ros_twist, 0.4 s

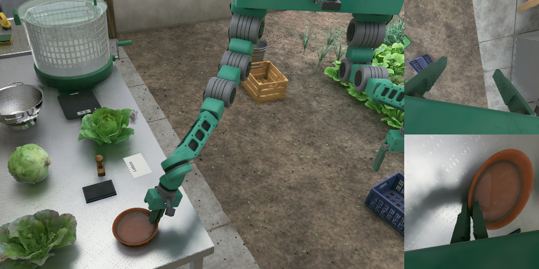R 646 -545 14, 20 -32 -92, 49 -78 38, 8. L 534 236 221, 0 0 -100, 0 -100 0, 104. Base. Camera 1423 -388 1040, -78 0 -63, -3 100 4

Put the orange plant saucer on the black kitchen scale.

right_twist: {linear: {x: -0.010, y: -0.007, z: 0.008}, angular: {x: 0.00, y: 0.00, z: 0.00}}
right_gripper: {position: 0.000}
left_twist: {linear: {x: 0.000, y: 0.000, z: 0.000}, angular: {x: 0.00, y: 0.00, z: 0.00}}
left_gripper: {position: 0.104}
cmd_vel: {linear: {x: 0.000, y: 0.000}, angular: {z: 0.000}}
